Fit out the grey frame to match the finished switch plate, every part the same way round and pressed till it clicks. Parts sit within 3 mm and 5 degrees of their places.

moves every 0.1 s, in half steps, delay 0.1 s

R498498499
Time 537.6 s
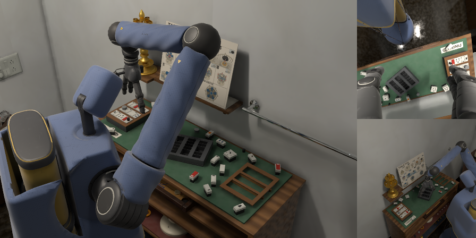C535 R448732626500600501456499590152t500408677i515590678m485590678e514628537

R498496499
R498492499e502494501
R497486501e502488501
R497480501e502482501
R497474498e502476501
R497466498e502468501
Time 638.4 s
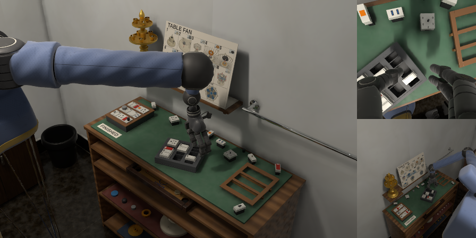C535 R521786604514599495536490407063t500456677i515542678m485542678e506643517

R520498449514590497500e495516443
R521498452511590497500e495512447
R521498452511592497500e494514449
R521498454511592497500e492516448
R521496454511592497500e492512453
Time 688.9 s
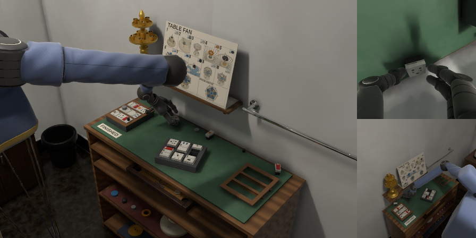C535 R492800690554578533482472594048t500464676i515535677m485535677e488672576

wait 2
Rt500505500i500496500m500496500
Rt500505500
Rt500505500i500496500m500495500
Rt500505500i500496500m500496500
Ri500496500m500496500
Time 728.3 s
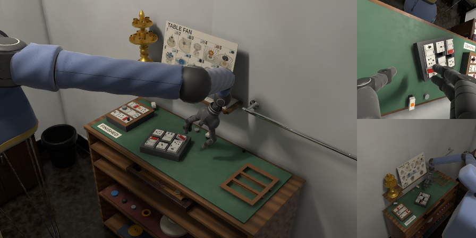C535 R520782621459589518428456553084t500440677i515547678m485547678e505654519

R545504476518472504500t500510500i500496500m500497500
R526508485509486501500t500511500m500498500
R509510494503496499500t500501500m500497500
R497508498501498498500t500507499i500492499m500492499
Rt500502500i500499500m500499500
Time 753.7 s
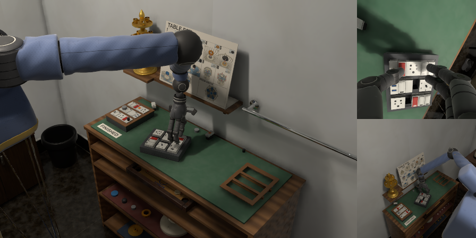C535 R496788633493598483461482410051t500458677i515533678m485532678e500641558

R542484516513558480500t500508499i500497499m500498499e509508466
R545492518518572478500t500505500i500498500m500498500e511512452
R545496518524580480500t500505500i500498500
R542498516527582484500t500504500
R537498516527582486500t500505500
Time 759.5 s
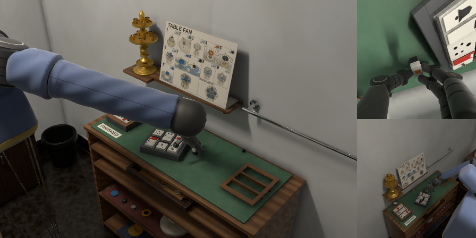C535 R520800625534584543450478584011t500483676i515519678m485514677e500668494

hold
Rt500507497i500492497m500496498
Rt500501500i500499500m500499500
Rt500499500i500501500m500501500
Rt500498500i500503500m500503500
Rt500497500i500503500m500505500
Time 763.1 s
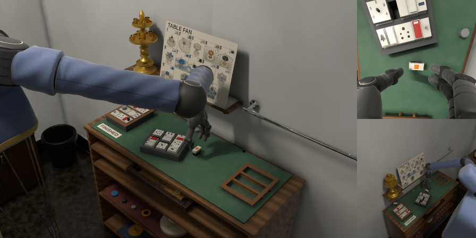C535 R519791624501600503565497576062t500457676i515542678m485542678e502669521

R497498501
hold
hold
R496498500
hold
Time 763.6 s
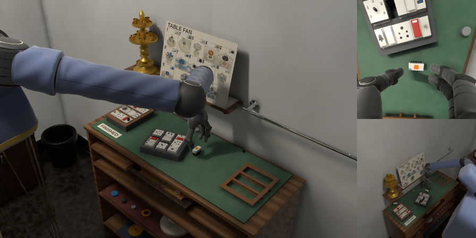C535 R519791624502600502565497576062t500457676i515542678m485542678e502669521

hold
R497498501m500499500
R497508501t500505500i500495500m500495500
R496518502
R496528502t500501500i500499500m500499500
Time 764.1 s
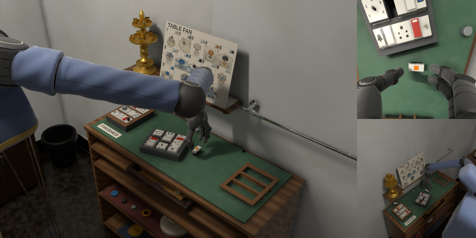C535 R519794624502600502565497576056t500460676i515539678m485538678e502670522

R497532501t500504500i500497500m500496500
R496526500t500500501i500500501m500499500
R496516500t500506499i500496499m500495499
Rt500499500i500499500m500501500
Rt500499500m500501500
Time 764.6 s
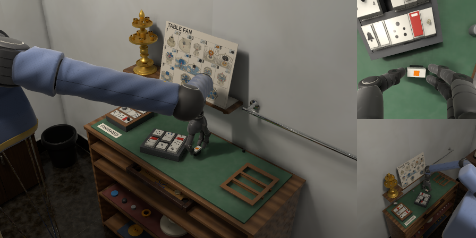C535 R519801625502600502565497576050t500463676i515537678m485535678e501674523

hold
hold
Rt500504500i500496500m500496500
Rt500511500i500489500m500489500
Rt500505499i500497499m500497499
Rt500502500i500498500m500498500
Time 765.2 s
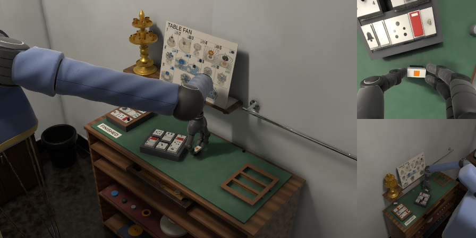C535 R519800625502600502565497576041t500467677i515531678m485531678e501674523

Rt500505499i500497499m500496499
Rt500512497i500491498m500490498
Rt500518495i500486497m500486497
Rt500518494m500486496
Ri500487497
Rm500486496
R497494501
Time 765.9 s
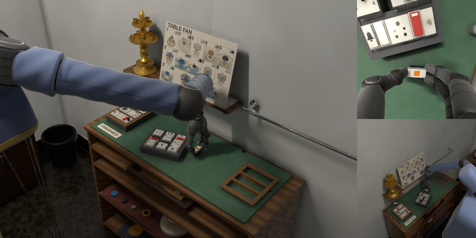C535 R519800625502600502565497576038t500469676i515530678m485530678e501674523

R497482501
R494464501500496500500
R482440506500480500500
R466426514500462500500e511460502
R443436524500438500500
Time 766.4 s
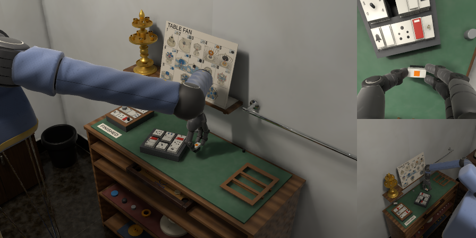C535 R517794625502600503560497580038t500469676i515530678m485530678e501671522

R426462532497420501500
R422482534497414501500
R428492533499412502500e499492539
R430498530499412502500e499490544
R430496530500412500500e498490541
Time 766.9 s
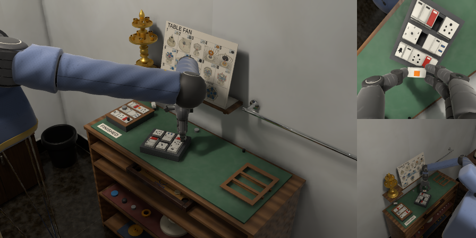C535 R498785634500600502484498599038t500470676i515530678m485530678e503663531

R429496531500412500500e497490543
R427496530502414501500
R426496532501422503500
R428498529499432502500
R437500527500448500500
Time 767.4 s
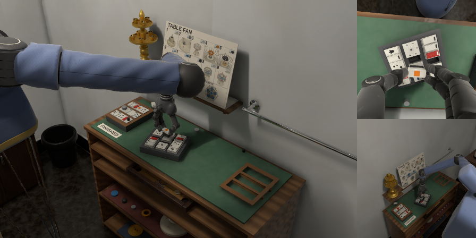C535 R481784642498600502422497563038t500470676i515530678m485530678e502661541

R449502522502466501500
R462506516502484501500
R479508508
R489504503500500500500
R496500500
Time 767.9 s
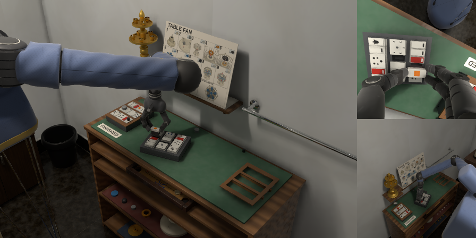C535 R469786647497600502408497538038t500470676i515530678m485530678e500663549

R497500501
hold
hold
hold
R498508499
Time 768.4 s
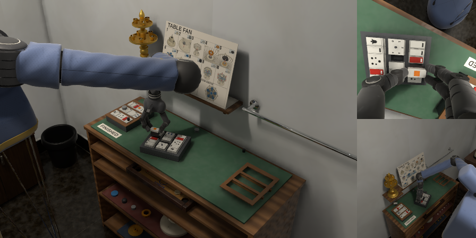C535 R468787647497600502408497538038t500470676i515530678m485530678e500664549

R499520497499500502500e497506505
R499522497e496510507
R499518502e496514502
R497514501e497512501
R498508499
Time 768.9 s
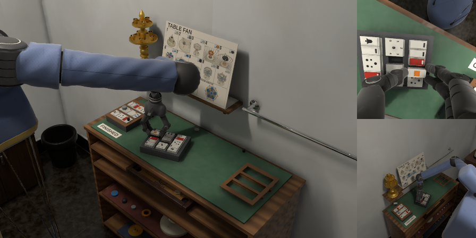C535 R469793647496600501408496538038t500470676i515530678m485530678e499666550

R498504499
hold
R497498501
hold
Rt500513496i500490497m500489497
Rt500504499i500496499m500496499
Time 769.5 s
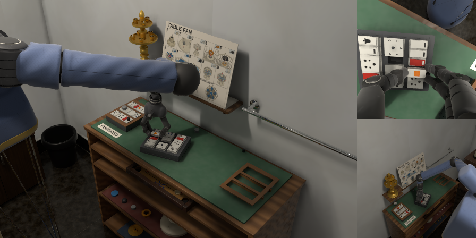C535 R469794647496600501408496538038t500470676i515530678m485530678e499666550

Rt500499500i500501500m500501500
Rt500498500i500502500m500502500
Rt500497500i500503500m500503500
Rt500496500i500504500m500504500
Ri500504500
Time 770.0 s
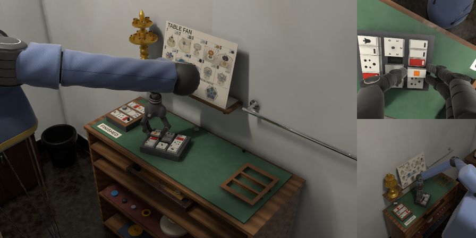C535 R469793647496600501408496538046t500465676i515533678m485534678e499666550

hold
R496494500t500498500
R496476500m500501500
R492460502502500504500
R469460512506500513500
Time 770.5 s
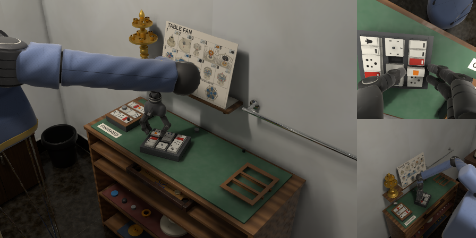C535 R468790647496600502408496538051t500462676i515536678m485536678e499665550

R448476520509502520500
R459504517508502517500
R480528509
R492538502502500504500
R494536501e494518506
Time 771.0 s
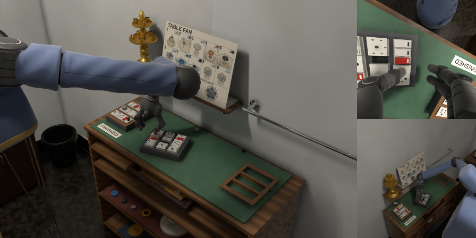C535 R460791651485599507409483538049t500464675i515536678m485536678e499669547

R496536500
R496534500t500497502
R493532500t500495503
R491528499t500493504
R491518499t500491504
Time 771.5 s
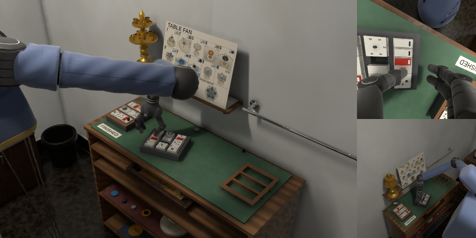C535 R461793651487599507409486539047t500467674i515536678m485536678e498669548

R491504499t500490505
R493496500t500490505
R495490497t500491504
R497490498
hold
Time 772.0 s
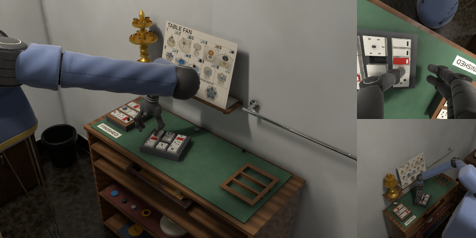C535 R460791651485599507409483538055t500459679i515536678m485536678e499669547

Rt500497500
Rt500499499
R497496501t500509498i500496500m500496500
R498484503t500509498i500495500m500495500
R494472513502500501500t500509498
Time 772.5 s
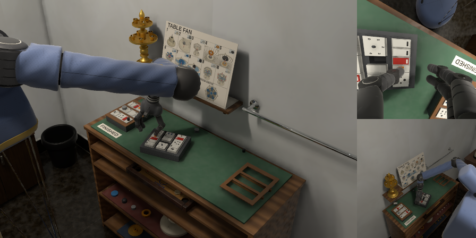C535 R460790651484598508409482538048t500463678i515533678m485534678e499668546

R488472546510502499500t500503499i500501500m500500501
R482482578520502498500t500506498i500497499m500497499
R484492598527502498500t500503500i500498500m500497500e492518514
R490496611537504497500t500505499i500496500m500495499e491526506
R499498615543504499500t500511497i500491498m500491498
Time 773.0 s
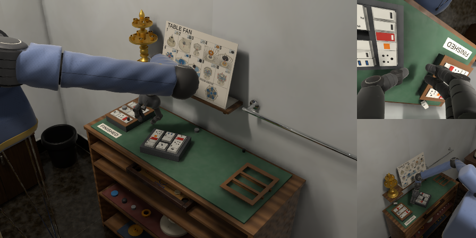C535 R457786670485596524410477536038t500469676i515530677m485530678e498669550

R510500612546504498500t500502500i500499500m500498500
R519500610546506498500t500496501m500502501
R523502608544506497500e484552492
R520506601540504496500t500496501i500502501e481548505
R514508591534504498500e477548514
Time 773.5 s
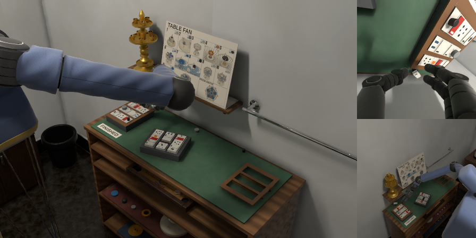C535 R462787704488579561411465528037t500469676i515529678m485529678e493683550

R508516571524504499500e475546518
R502522553517502499500e476540523
R498520537e481530519
R497516520506502499500e486522515
R496508510
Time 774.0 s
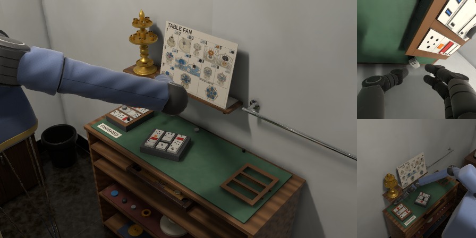C535 R464792718489570570411462525038t500469676i515529678m485529678e488691556

R498502503
hold
R497498501
hold
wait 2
R497508508t500505500i500495500m500496500
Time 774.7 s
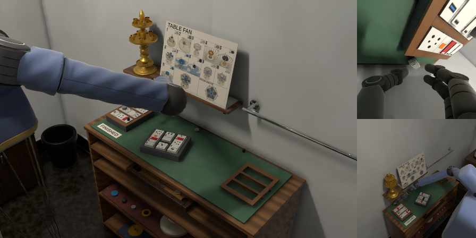C535 R464792718490570571411462525038t500469676i515529678m485529678e488691556

R498520518
R498530527498502499500t500501500i500499500m500499500
R495530530t500505499i500496499m500495499
R496524526t500501500i500499500m500499500
R495514516500500500500t500507499i500494499m500495499
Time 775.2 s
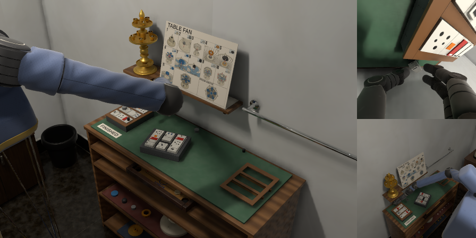C535 R464799724490570570411462525028t500474676i515525678m485525678e483695564

R497504505t500499500i500500501m500500501
Ri500501500m500501500
Rt500497501
Rm500501500
Rt500503500i500496500m500496500
